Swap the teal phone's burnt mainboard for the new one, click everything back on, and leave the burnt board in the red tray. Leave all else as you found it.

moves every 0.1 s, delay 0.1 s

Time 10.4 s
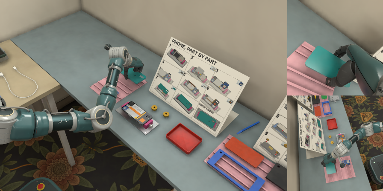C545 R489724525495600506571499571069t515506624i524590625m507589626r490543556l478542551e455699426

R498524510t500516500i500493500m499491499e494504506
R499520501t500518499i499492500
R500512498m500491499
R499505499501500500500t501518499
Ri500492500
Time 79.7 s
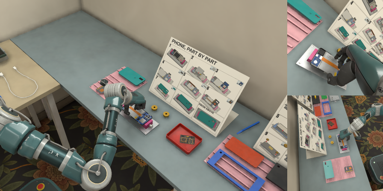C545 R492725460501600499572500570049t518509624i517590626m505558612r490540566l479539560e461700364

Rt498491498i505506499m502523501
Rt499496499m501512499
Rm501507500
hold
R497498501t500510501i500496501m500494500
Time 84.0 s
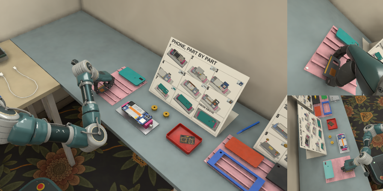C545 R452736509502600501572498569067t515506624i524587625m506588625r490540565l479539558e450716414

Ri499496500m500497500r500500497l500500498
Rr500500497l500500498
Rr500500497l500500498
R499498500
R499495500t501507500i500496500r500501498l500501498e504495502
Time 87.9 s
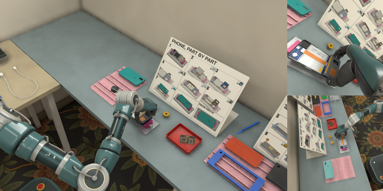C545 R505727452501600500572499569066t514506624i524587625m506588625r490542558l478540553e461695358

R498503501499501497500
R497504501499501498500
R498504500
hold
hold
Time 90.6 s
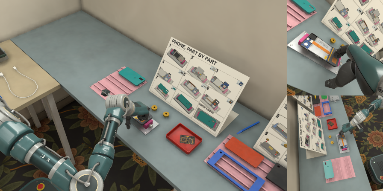C545 R496724444501600499572500570080t514499624i524594625m506594626r490540566l479539559e459687347

R498506500
R499504500
hold
R499500499
R499496499
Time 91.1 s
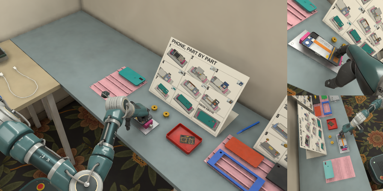C545 R495726444501600500572500570080t514499624i524594625m506594625r490540566l479539559e458687347

R499494500
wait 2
R498499500
hold
R498496502t501498500i500502500m500502500
R498493507
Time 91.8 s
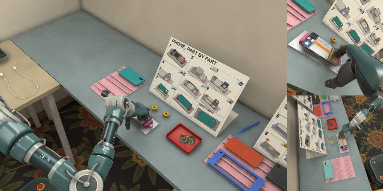C545 R495725444501600499572500570080t514499624i524594625m506594625r490540566l479539559e459687347

R498491516
R497491525
R496492536
R494493545
R494494552
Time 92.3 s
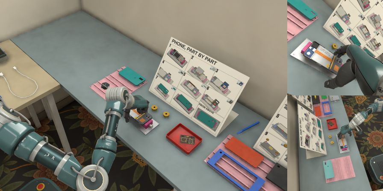C545 R495721454500600499572500570084t515497624i524596625m506596625r490540566l479539559e461695358

R493495554
R493497555
R493498555
R494500556
R493501555
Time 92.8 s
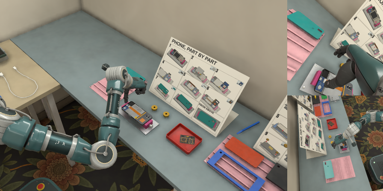C545 R492720482500600499572501570084t515497624i524596625m506596625r490540566l479539559e464703389

R493502555501500499500
R494502555
R494504555e489490549
R494507555
R494509551501500499500
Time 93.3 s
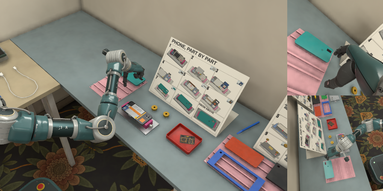C545 R490721511500600499572501570084t515497624i524596625m506596625r490540566l479539559e459701416

R494511544
R496513533
R498516521
R499515511
R499510504
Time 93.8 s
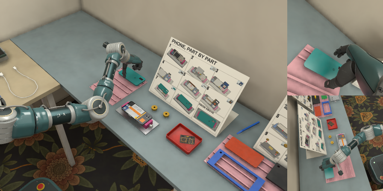C545 R488727531500600499571501570084t515497624i524596625m506596625r490540566l479539559e451697435

hold
R499501499
hold
hold
hold
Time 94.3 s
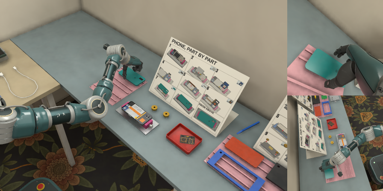C545 R488730532501600500572500570084t515497624i524596625m506596625r490540566l479539559e451697435

R498505500
R499509500
R499511499
R499508499
R498505499
hold
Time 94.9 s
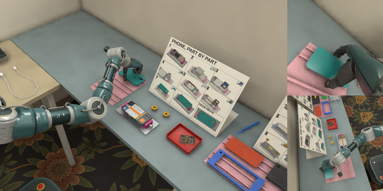C545 R488734532501600500572500570084t515497624i524596625m506596625r490540566l479539559e450699435

hold
hold
Rt500506500i500495500m500495500
Rm500490500
Rt500505500i500495500m500495500
Rt500505500i500495500m500495500
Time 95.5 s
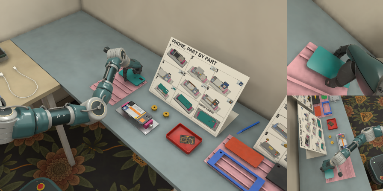C545 R488735532501600500572500570073t515502624i524591625m506589626r490540566l479539559e450699435

R499499500i500498500m500498499
Rt500515500i499494500m500492499r500500498l500501499
Rt501525498i499489500m500488498r500500497l501500497
Rt501524499r500500497l501500497
Rt501522499i500489500m500487499r500500497l501501497
Rt500518499i500490500m500489499r500500497l501500498
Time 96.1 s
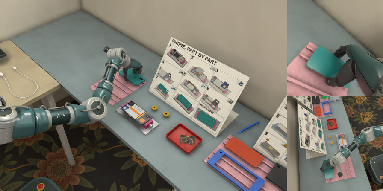C545 R488735532501600500572500570068t516505624i524589625m506588625r490540563l479539556e450699435

Rt500516499i500492500m500490499r500500497l500500498
Rt500515499m499491499r500500497l500500498
Rt500514500i499493500l500501498
R499497499t500513500i499494500m500492499r500501498l500501498
R499494499t500512500i499495500
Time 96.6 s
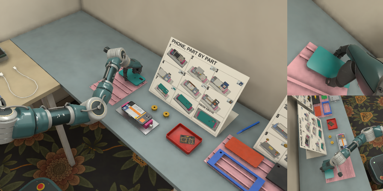C545 R488735532501600500572500570069t515504624i524588625m506588625r491540558l479540553e450699435

R499488498r499501498l500501499
R499482496m500493499
R500478487r499501499l500501499
R501480475i500495500r500502499
R503484462
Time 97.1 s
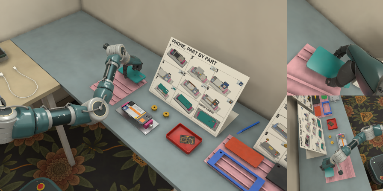C545 R488727529501600500572499570069t515504624i523588625m507588625r490542556l478541551e452698433

R504487454e519506460
R505490450
R505493449
R505495449
R504495449
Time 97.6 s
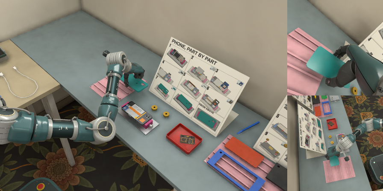C545 R491722505501600500572499570069t515504624i524588625m507588625r490543556l478542551e460702412

R505497449
R505498448
R505499448
R505499449
R504500452
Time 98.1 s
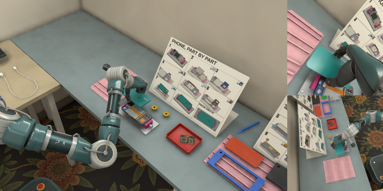C545 R494721478501600500572499570069t515504624i524588625m507588625r490543556l478542551e464703387

R504501457
R502506468t501512500m499493500
R501511483
R499513494
R499509498
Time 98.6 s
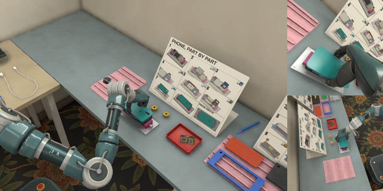C545 R496724462501600500572499570069t516504624i524588625m506588625r490543556l478542551e462699367

R499504499
hold
hold
R498502501499499499500
R498504501499498498500
R498505501
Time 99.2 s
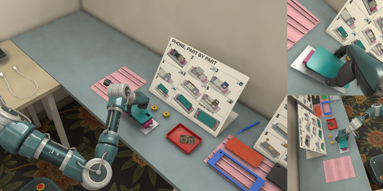C545 R496726461501600499571500570069t516504624i524588625m506588626r490543556l478542551e462700366

R498506500
R498505500
R498504500
R499503500
R499503500
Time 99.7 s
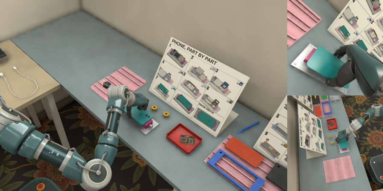C545 R496729462503600499570499571069t516504624i524588625m506588626r490543556l478542551e461701365

R499503500t499512500
hold
R499501500
R498499500
hold
Rt500511500i500496500m501494499
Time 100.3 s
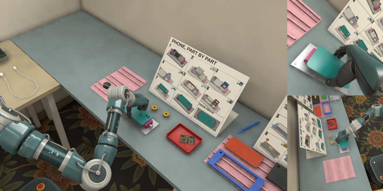C545 R496729462503600499570499571069t515504624i523588625m506588626r490543556l478542551e461701365

R499499499
hold
Rt500508500i500497500m500495499
Rt500503500i500499500m500498500
Rt500499500i500501500m500501500
Rt500499500i500501500m500501500
Rt499498500i500502500m500502500
Rt499498500i500502500m500502500
Rt500495500i500506500m500505500r500499501l500499501
Rt500495500i500506500m500506500r500499502
Rt500497500r500498506l500499504
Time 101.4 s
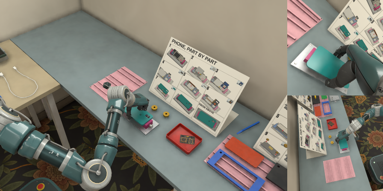C545 R496729461503600499570499571078t515500624i524593625m507592625r490543556l478541551e461701365

Ri500501500r500499504
Rl501499506
R498496500r500500502
R498492500l501499504
R499483500r500500502
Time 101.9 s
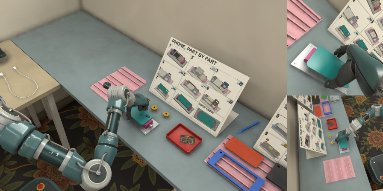C545 R496729461503600499570499571085t515497624i524597625m507596625r490541562l479539558e461701365

R498475500r500500502l500500501
R495465498500501500500r500500502
R492459496500501501500r500500502
R486460491e507482497
R480466487500501501500r500499501e504484491
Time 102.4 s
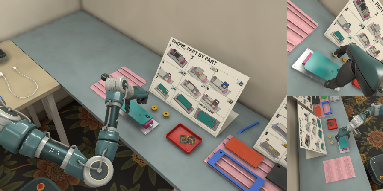C545 R494715461502600499571499570085t515497624i524597625m507597625r490541565l479539560e463697367

R478476486
R480486488
R486495492500500501500
R493498496
hold
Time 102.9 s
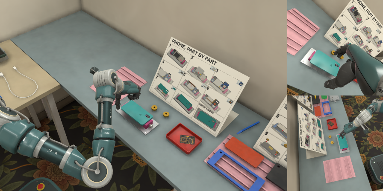C545 R485704455501600499572499570085t515497624i524597625m507597625r490540566l479539560e464691362

R498499500
hold
hold
hold
hold
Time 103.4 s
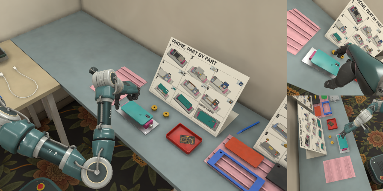C545 R485704454501600499572500570085t515497624i524597625m507597625r490540566l479539560e464691362

hold
hold
hold
